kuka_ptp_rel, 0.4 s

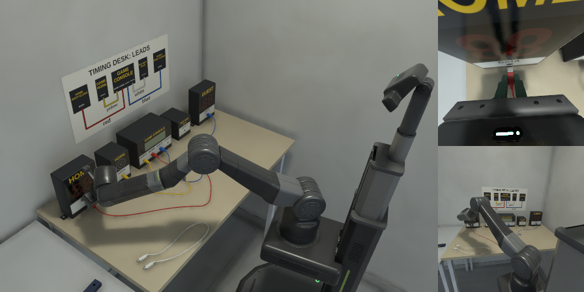R joints -28 67 43 -25 49 53, 823 260 50, 49 -10 -86, -20 -98 0, 14. Torso joints 370. Base. Camera 11 1055 1131, 28 -75 -60, -92 -38 4

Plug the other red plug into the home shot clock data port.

PTP_REL {A1 0.57, A2 0.98, A3 -2.26, A4 0.98, A5 0.50, A6 -1.53}
GRIP(7.1)
